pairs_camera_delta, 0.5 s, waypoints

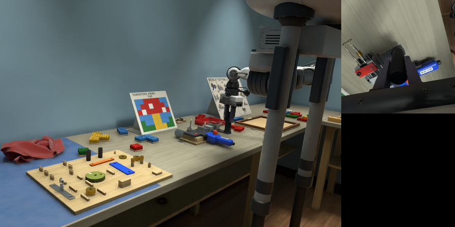R 284 28 1377, -7 98 20, 53 21 -82, 27. Base. Camera 397, 7 -98 -20

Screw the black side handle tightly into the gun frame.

position x=-1 y=+0 z=+1 rotation rx=+0.0 ry=+0.9 rz=+0.2 grip=+15
